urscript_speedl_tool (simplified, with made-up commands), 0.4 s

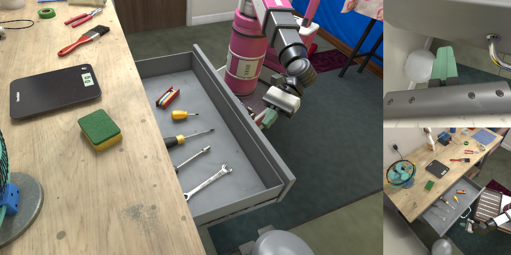R 240 523 490, -57 53 -63, -71 6 70, 0. Camera 1341, 2 75 66, 100 -3 0

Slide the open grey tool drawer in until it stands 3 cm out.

speedl(in_tool([0.004, 0.022, 0.064, -0.13, -0.48, -0.06]), a=5)
rq_move(255)
